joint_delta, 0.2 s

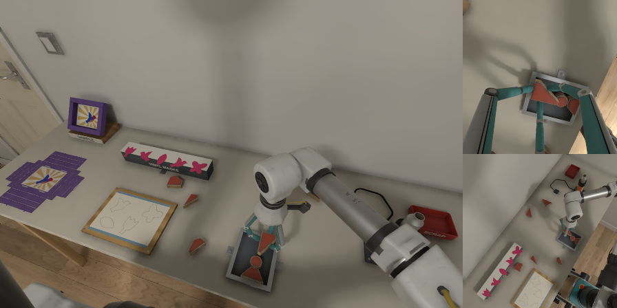R joints -15 110 40 122 -72 87 60, 439 -292 51, 0 0 -100, -96 29 0, 34, tips 0 -23 199, 21 12 200, -20 12 200. Torso joints 153. Base. Camera 123 -298 721, 67 22 -71, 27 -96 -4

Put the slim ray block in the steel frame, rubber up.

R498499499500498498499485t500505499i491496497m509496497
